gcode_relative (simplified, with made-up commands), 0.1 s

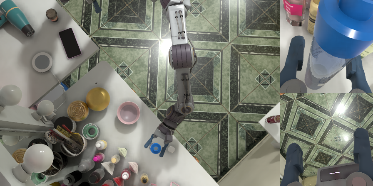R 308 45 321, 0 0 -100, 0 -100 0, 72. L 476 630 100, 88 32 -34, 34 -94 0, 58. Base. Camera 496 557 1378, -10 -12 -99, -77 64 0

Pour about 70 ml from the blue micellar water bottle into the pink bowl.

T2 G91 G1 X-1.9 Y-0.8 Z0.2 A0.0 B0.0 C0.0 S71.6
